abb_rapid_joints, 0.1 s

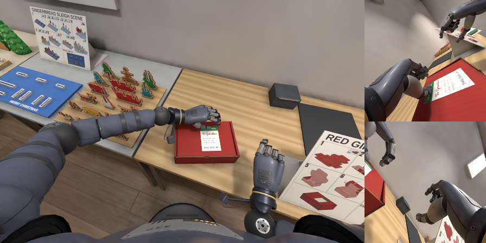R joints -23 50 -51 135 92 87 -105, 333 -279 962, 70 -55 -45, 60 12 79, 40, tips 15 9 125, 15 84 125, 6 44 74, -10 40 66, -22 39 59. L joints 55 24 -88 84 -22 20 76, 475 -127 905, 6 -67 -74, -8 74 -67, 25, tips 16 -29 123, 21 -69 125, 4 -69 125, -13 -70 121, -28 -72 109. Torso joints 750. Base. Head 0 56. Camera 121 0 1450, 57 0 -82, 0 -100 0
T_ROB_R: MoveAbsJ [-23.2,50.5,-50.5,134.8,91.6,87.3,-105.1], vmax, fine, tool0;
T_ROB_R: g_MoveTo 39.7;
T_ROB_R: Set_thumb [14.9,9.5,124.7];
T_ROB_R: Set_index [14.9,84.4,125.2];
T_ROB_R: Set_middle [6.4,43.9,74.3];
T_ROB_R: Set_ring [-10.3,40.3,66.3];
T_ROB_R: Set_little [-21.8,39.5,59.3];
T_ROB_L: MoveAbsJ [54.5,23.7,-88.0,83.8,-22.5,20.4,76.3], vmax, fine, tool0;
T_ROB_L: g_MoveTo 25.4;
T_ROB_L: Set_thumb [15.7,-29.0,123.4];
T_ROB_L: Set_index [20.8,-69.5,125.2];
T_ROB_L: Set_middle [3.9,-69.3,125.1];
T_ROB_L: Set_ring [-12.7,-70.2,121.3];
T_ROB_L: Set_little [-27.9,-72.2,108.9];
Set_torso [750.0];
Set_base [0.0,0.0,0.0];
Set_head [0.0,55.5];

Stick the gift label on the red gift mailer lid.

T_ROB_R: MoveAbsJ [-23.2,50.4,-50.6,134.9,91.4,87.3,-105.3], vmax, fine, tool0;
T_ROB_R: g_MoveTo 39.3;
T_ROB_R: Set_thumb [14.9,9.4,124.7];
T_ROB_R: Set_index [15.0,84.5,125.6];
T_ROB_R: Set_middle [6.4,43.8,74.3];
T_ROB_R: Set_ring [-10.4,40.3,65.9];
T_ROB_R: Set_little [-21.6,39.5,59.3];
T_ROB_L: MoveAbsJ [58.0,27.1,-89.2,89.3,-22.6,18.5,79.7], vmax, fine, tool0;
T_ROB_L: g_MoveTo 31.9;
T_ROB_L: Set_thumb [14.8,-22.2,124.2];
T_ROB_L: Set_index [20.8,-69.7,125.2];
T_ROB_L: Set_little [-27.8,-72.1,108.9];
